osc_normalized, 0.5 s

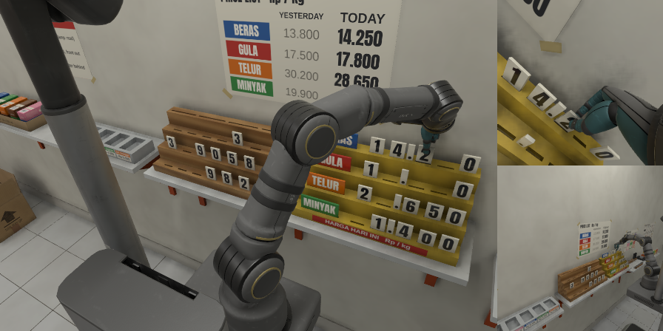R 558 -219 1073, 6 0 -100, 100 -5 6, 0, tips 13 31 105, 14 45 106, 6 36 60. Base. Camera -283 -259 1585, 67 46 -57, 51 -86 -9

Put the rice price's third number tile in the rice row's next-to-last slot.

[0.007, -0.001, -0.003, 0.000, 0.000, 0.000, 1.00, -0.003, -0.025, 0.000, 0.000, 0.022, 0.006, 0.000, 0.000, 0.000, 0.000, 0.000, 0.000]
